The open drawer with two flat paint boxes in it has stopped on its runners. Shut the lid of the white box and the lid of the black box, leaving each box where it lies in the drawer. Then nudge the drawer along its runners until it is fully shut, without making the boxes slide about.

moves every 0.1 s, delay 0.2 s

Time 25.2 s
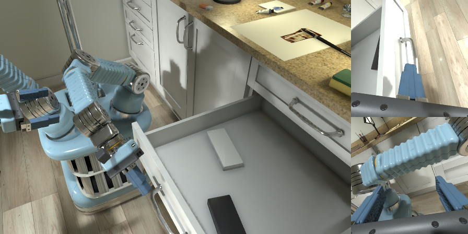C541 R413622406581521555550525417094e340595449 L482654354560562449424563486000e419623459

L512500507e504496501
L511499506500499500500e504497500
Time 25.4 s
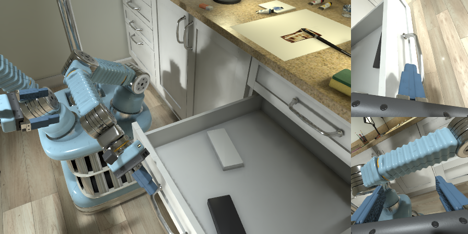C541 R413622406581521555550525417094e340595449 L486656356561562450424563486000e419623459

L512498507
L515498509499498500500
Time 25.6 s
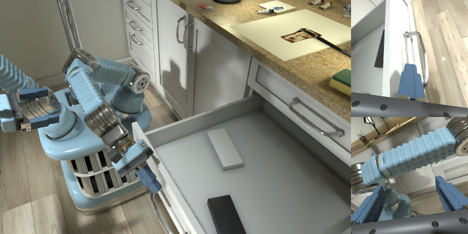C541 R413622406581521555550525417094e340595449 L488656357561562450424563486000e419622460

L521498512498496500500
L530498516497494500500
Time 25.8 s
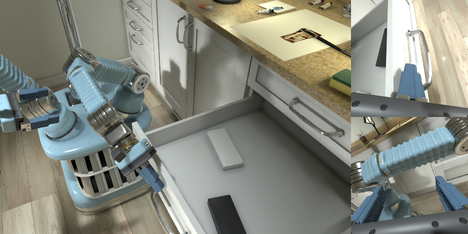C541 R412622406581521555550525417094e340595449 L490656358561562450424563486000e420621460

L535498519497493501500
L542498522496492501500e509497498
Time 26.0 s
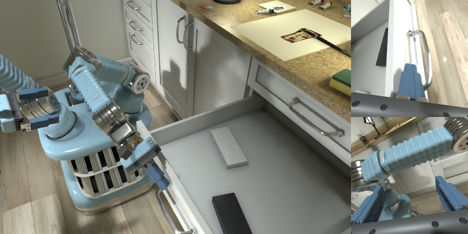C541 R413622406581521555550525417094e340595449 L494656360562561450424563482000e421621460

L548498525495491501500e510499496
L550498527495491501500e513498496
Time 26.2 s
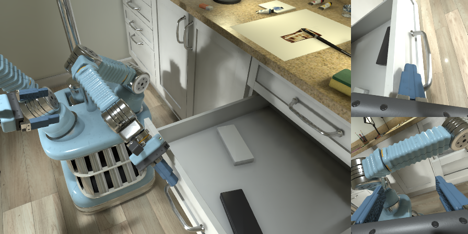C541 R413622406581521555550525417094e340595449 L501656363563560451424561478000e422619460

L550498527495491501500
L549499526495491501500
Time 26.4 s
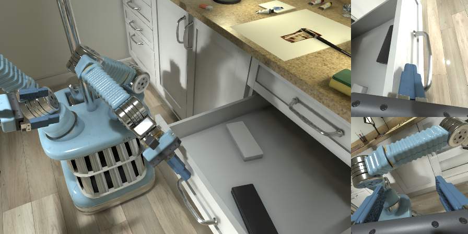C541 R413622406581521555550525417094e340595449 L510656368566559453425560471000e424619460

L549499526495491500500
L549499526495491500500
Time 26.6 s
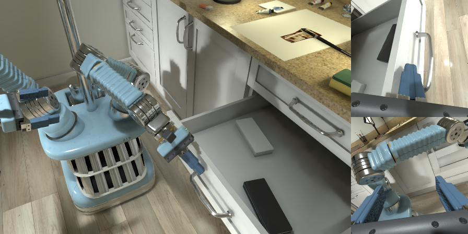C541 R413622406581521555550525417094e340595449 L520655372568558454426558465000e427617460

L549499526495491501500
L549499527495491501500
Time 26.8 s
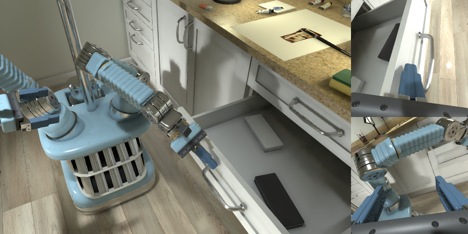C541 R413622406581521555550525417094e340595449 L530655377570556456429556458000e431616459

L550499527495491501500
L550499527495491500500
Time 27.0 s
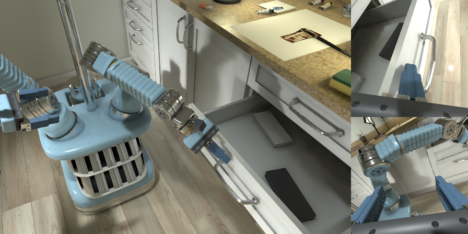C541 R413622406581521555549525417094e340595449 L539655381572555458431554452000e436615459

L549499527495491500500
L549499526495491500500
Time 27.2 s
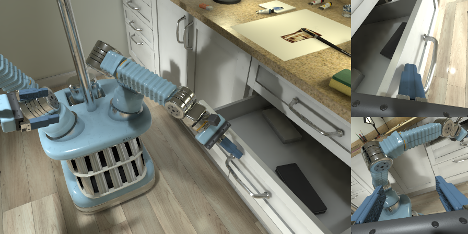C541 R413622406581521555549525417094e340595449 L549655386574554460433551446000e441615458

L549499527494491501500
L549499527494491501500
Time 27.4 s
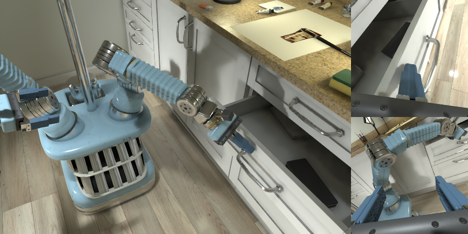C541 R413622406581521555549525417094e340595449 L558655391576553463436549441000e447614458

L548499526495491500500
L544500524495492500500
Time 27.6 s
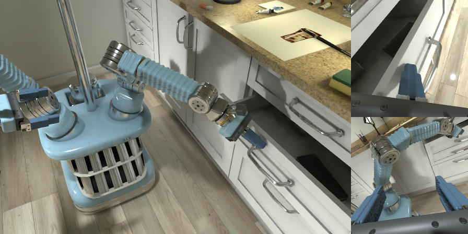C541 R413622406581521555549525417094e340595449 L568655395578552465440546435000e453614457

L539499521496493500500
L532499518496494500500
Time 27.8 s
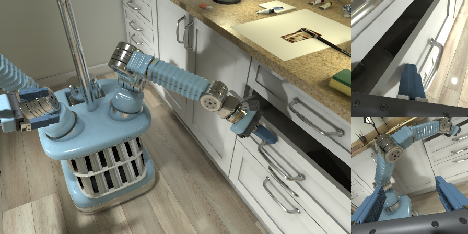C541 R413622406581521555549525417094e340595449 L578655400580551468444544430000e459615457

L525499515497495499500
L518499511498497499500
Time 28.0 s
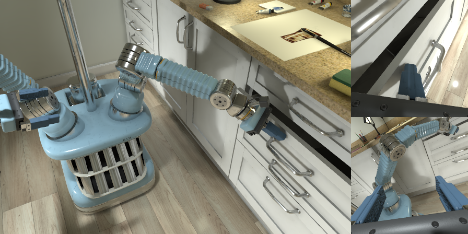C541 R413622406581521555549525417094e340595449 L585655404581550470446541426000e465616457

L513499508499498500500
L507499505
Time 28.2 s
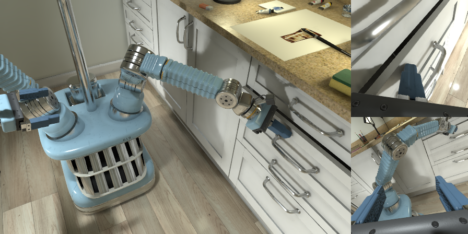C541 R413622406581521555549525417094e340595449 L589655406582549471449540424000e469617457

L503499503
hold
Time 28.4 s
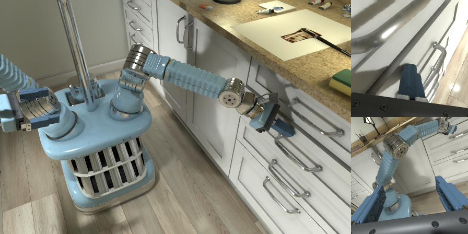C541 R413622406581521555549525417094e340595449 L592655407582549471449539423000e471618457

hold
hold
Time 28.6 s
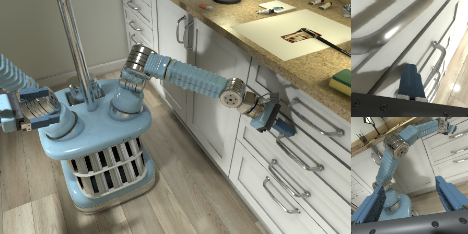C541 R413622406581521555550525417094e340595449 L592655407582549471450539423000e471618457

hold
L501498501
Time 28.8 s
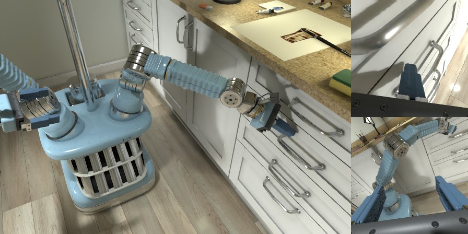C541 R413622406581521555550525417094e340595449 L592655407582549472450539423000e471618457

L503498502
L505498503
L505498504
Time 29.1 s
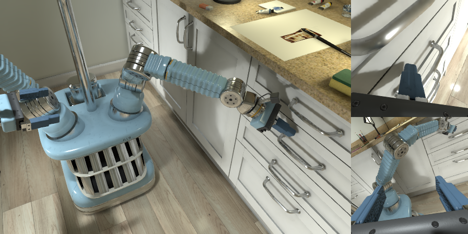C541 R413622406581521555550525417094e340595449 L593655407582549472450540423000e472618457

L505499504
L505499504
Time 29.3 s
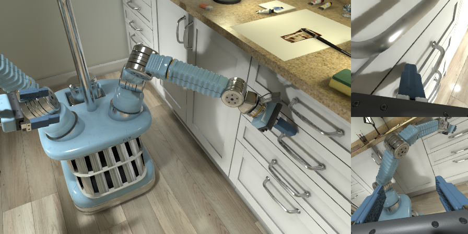C541 R413622406581521555550525417094e340595449 L594655408582549472450540423000e472618457

L506499504
L508499505
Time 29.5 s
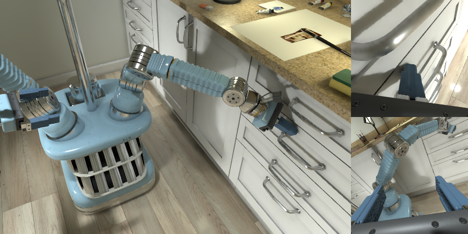C541 R413622406581521555550525417094e340595449 L594655408582549471449540423000e473618458

L500499501
hold
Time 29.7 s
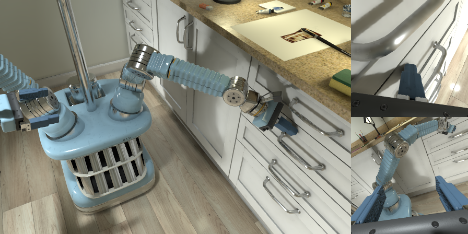C541 R412622406581521555550525417094e340595449 L594655408582550471449539423000e474618458

hold
hold
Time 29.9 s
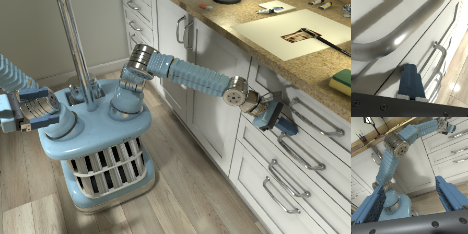C541 R413622406581521555550525417094e340595449 L594655408582550471449539423000e474618458

hold
L501499501
L499498501
L494497501
L486495500500500499510
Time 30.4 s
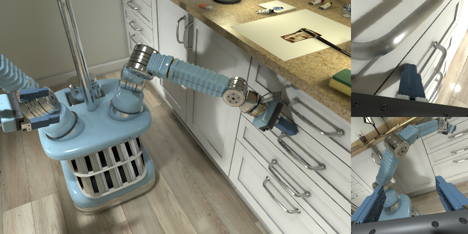C541 R413622406581521555550525417094e340595449 L594655408582550471450539423000e473618458

L475493498500500499508
L466492497500500500540
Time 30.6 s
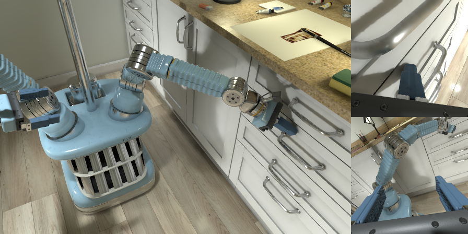C541 R413622406581521555550525417094e340595449 L594655408582549472450539423000e473617458

L459491497500500500538
L457490497500499500540e457500495
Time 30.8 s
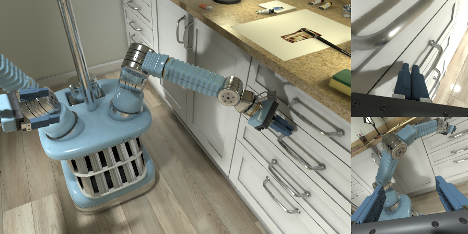C541 R413622406581521555550525417094e340595449 L589654408583549471450540423009e468616458

L459491497500499501540e459503495
L465492498500500501540e465505496
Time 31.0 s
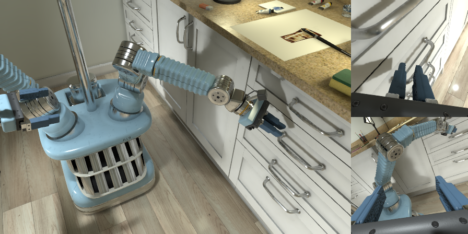C541 R413622406581521555550525417094e340595449 L581652408582549471450540423024e460614458

L472493499500500500540e472505497
L480495499500500500526e480504498
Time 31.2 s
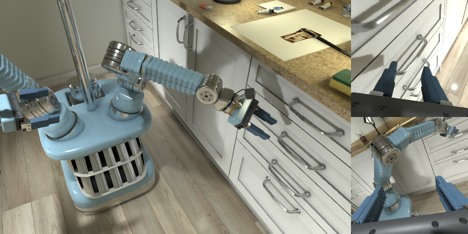C541 R413622406581521555550525417094e340595449 L572651407582549471450540423053e452614457

L489496500e490502499
Le497502499
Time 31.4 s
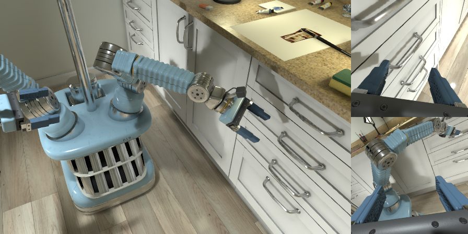C541 R413622406581521555550525417094e340595449 L566649407582549471450539423082e445615457

hold
hold
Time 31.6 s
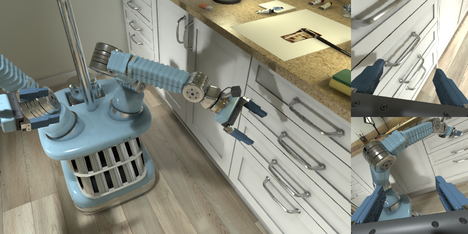C541 R413622406581521555550525417094e340595449 L563649406582549471450539423094e443615457

hold
hold
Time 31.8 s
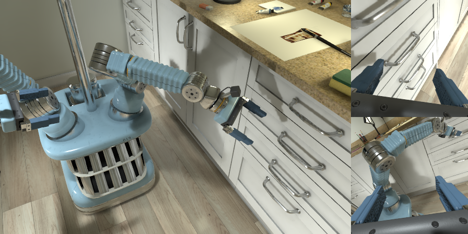C541 R413622406581521555550525417094e340595449 L563649406582549471450539423094e443615457

hold
L501499501
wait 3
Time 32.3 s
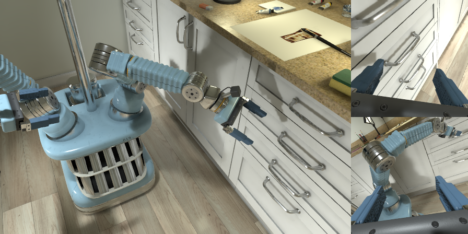C541 R413622406581521555550525417094e340595449 L563649406582549471450539423094e443615457

hold
hold
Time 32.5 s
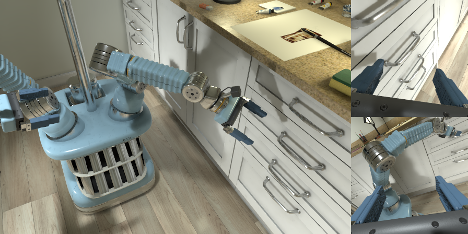C541 R413622406581521555550525417094e340595449 L564649406582549471450539423094e443615457

hold
hold
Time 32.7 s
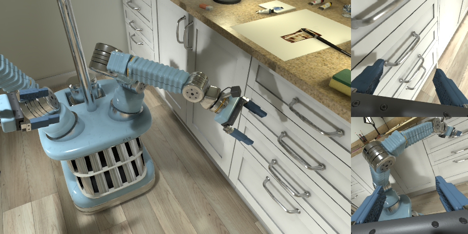C541 R413622406581521555550525417094e340595449 L564649406582549471450539423094e443615457

hold
hold
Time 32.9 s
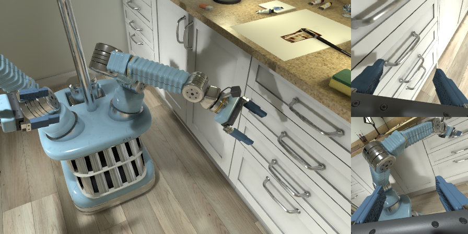C541 R413622406581521555550525417094e340595449 L564649406582549471450539423094e443615457

hold
hold
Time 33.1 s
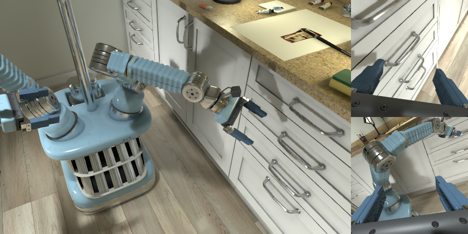C541 R413622406581521555550525417094e340595449 L564649406582549471450539423094e443615457

done
